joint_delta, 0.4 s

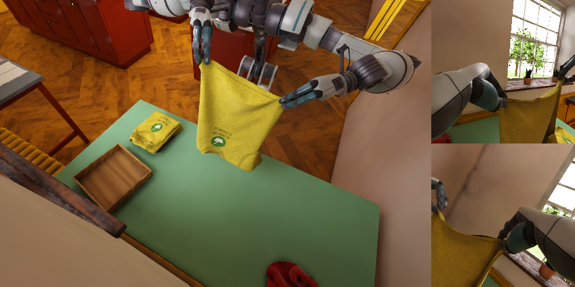R joints 126 44 -77 123 46 -61 69, 697 22 576, 54 30 -78, 72 32 62, 0, tips 23 51 154, 33 68 156, 5 60 154. L joints 86 81 -45 112 111 -32 22, 693 322 527, 29 -72 -63, -87 6 -48, 0, tips 20 -49 154, 25 -65 155, 6 -63 154. Torso joints 487. Base. Camera 1232 350 974, -51 -26 -82, -48 88 2

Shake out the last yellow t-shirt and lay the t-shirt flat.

R497492508521501450553500t502526489i497481492m501493496 L534507515519420450482500t504472489i503520492m500506497 B500500500
